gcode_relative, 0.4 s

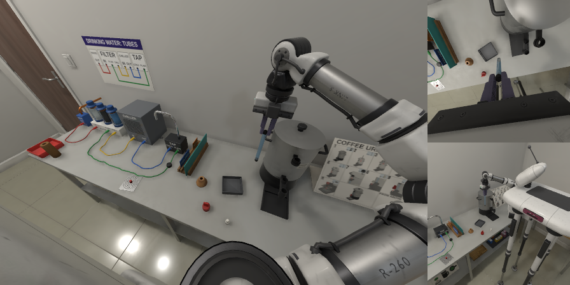R 670 -3 417, 1 1 -100, -1 -100 -1, 13. Base. Camera 248 29 715, 69 26 -68, 35 -94 0

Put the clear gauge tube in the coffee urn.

G91 G1 X9.2 Y-78.5 Z57.2 A0.0 B0.0 C0.0 S0.2
